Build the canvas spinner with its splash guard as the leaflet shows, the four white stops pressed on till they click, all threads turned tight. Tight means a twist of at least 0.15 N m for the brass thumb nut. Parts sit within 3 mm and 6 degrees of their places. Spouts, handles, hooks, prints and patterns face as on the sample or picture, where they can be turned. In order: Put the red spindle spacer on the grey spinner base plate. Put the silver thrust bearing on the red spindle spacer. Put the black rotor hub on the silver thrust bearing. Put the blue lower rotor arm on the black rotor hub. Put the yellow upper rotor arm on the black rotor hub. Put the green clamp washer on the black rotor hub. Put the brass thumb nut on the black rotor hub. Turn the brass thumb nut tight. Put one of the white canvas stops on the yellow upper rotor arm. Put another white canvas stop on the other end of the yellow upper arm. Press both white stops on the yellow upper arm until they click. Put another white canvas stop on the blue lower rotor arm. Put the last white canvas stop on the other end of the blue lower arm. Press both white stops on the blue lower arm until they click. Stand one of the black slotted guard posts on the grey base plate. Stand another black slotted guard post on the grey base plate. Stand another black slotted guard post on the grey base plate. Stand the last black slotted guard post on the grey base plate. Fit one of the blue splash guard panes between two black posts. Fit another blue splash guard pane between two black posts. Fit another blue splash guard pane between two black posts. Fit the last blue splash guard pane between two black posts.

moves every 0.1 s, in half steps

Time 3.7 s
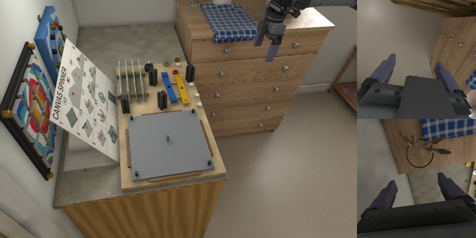C548 R516610616500600500519500402094e540509555 L584629454500600500481500598094e669584483

hold
B501502500
B504506500
B507512500
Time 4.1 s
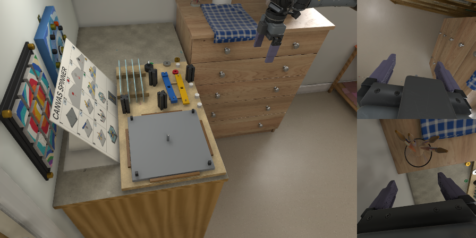C548 R515610615500600500519500402094e539509553 L583629452500600500481500598094e669584481

B511519500
B515525500
B519530500
B522535500
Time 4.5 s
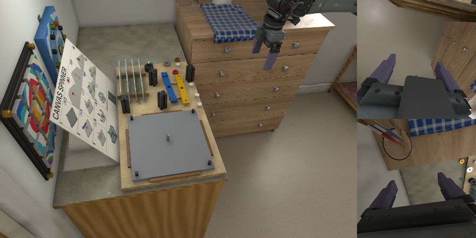C548 R511610602500600500519500402094e535509542 L578629439500600500481500598094e664584470

B524540500
B527545501
B529549501
B532552500
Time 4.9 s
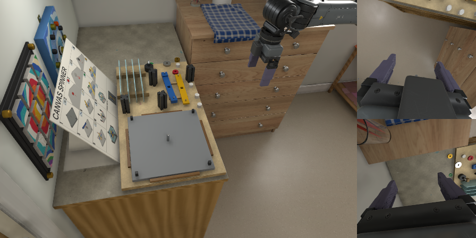C548 R502610579500600500519500402094e527509520 L570629416500600500481500598094e657584449

B533554500
B535557500
B536559500
B536560500
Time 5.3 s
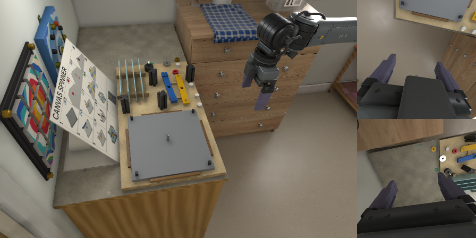C548 R492610551500600500519500402094e517509493 L560629388500600500481500598094e646584421

B536560501
B537560501
B536559500
B535557500
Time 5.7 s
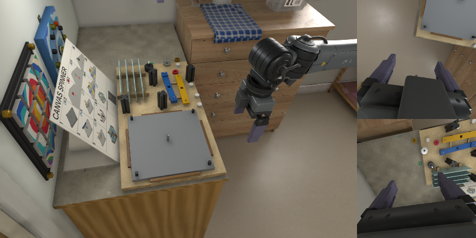C548 R482610525500600500519500402094e506509463 L550629362500600500481500598094e636584392

B534555500
B532553500
B530550500
B528546500
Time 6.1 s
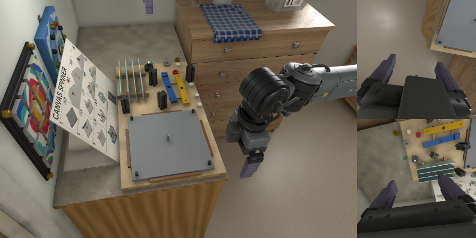C548 R472610496500600500519500402094e496509437 L540629333500600500481500598094e626584366

B525541500
B522536501
B519532501
B516526500
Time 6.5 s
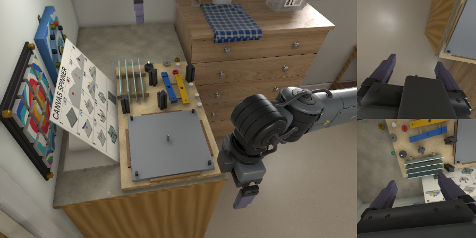C548 R465610478500600500519500402094e489509419 L534629316500600500481500598094e619584347

B513520500
B509514500
B505509500
hold
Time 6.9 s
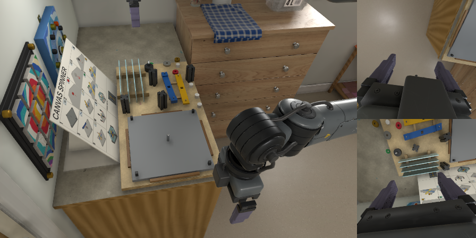C548 R463610472500600500519500402094e487509411 L531629310500600500481500598094e616584340

hold
hold
hold
hold
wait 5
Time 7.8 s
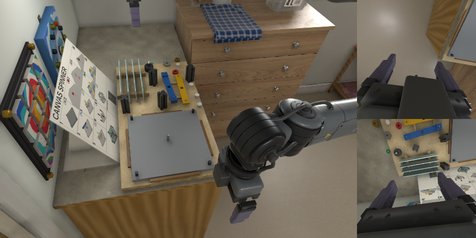C548 R463610473500600500519500402094e487509411 L531629310500600500481500598094e616584340

R501504504501502502500
R502510510501506502500
R508516519504510502500e501526502
R508518529506512505500e502538503
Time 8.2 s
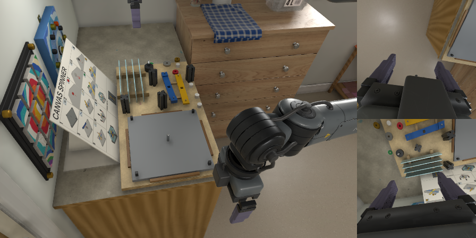C548 R464612475499600502515502401094e487512412 L531629310500600500481500598094e616584340

R508520539507514507500e502540506
R505520553509518509500e502550510
R505520560510520510500e505560511
R507518566512520514500e509566513
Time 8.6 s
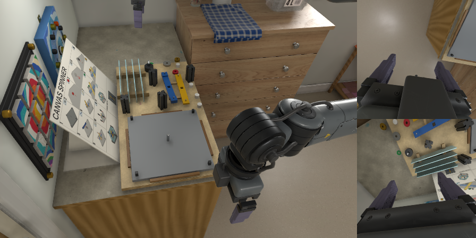C548 R465617488492599509500509400094e487523414 L531629310500600500481500598094e616584340

R506516571513520515500e515572514
R507514576512518516500e518578519
R507512576513516518500e524580520
R506508571511516519500e531582520
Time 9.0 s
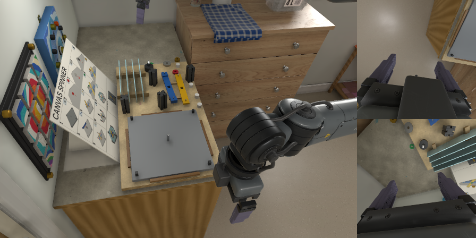C548 R466620504482596520484518403094e491539418 L531629310500600500481500598094e616584340

R505504563509514520500e538584522
R503502557508510519500e545584522
R503504547505506518500e552582525
R503504535503502518500e558580527
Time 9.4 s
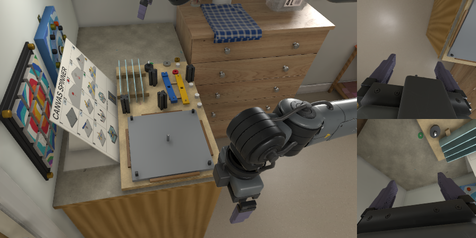C548 R467621516470592526475519405094e500558423 L531629310500600500481500598094e616584340

R502506523499500516500e563576527
R501508509495498513500e568570528
R499508498493494510500e571564531
R490504490493490507500e570556534
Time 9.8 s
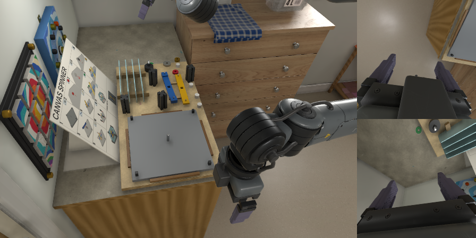C548 R467622517462590521476513404094e515573430 L531629310500600500481500598094e616584340

R480498482493488505500e567550539
R479498473493488500500e563542541
R483504465492488499500e559534539
R490512458490490497500e556528531
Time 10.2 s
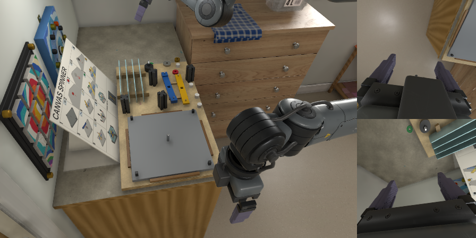C548 R463623511461591513485507401094e529583439 L531629310500600500481500598094e616584340

R498518452491492494500e551524527
R505522455491494491500e546518524
R507522458491494491500e539512521
R511520463493494493500e533508516
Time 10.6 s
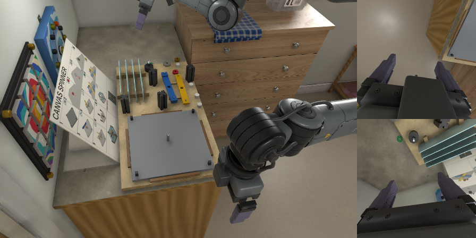C548 R464628501466594505490502401094e540588445 L531629310500600500481500598094e616584340

R511516470493496493500e525508512
R509512479e519504509
R505506489498498497500e508502504
R501502494e504502502
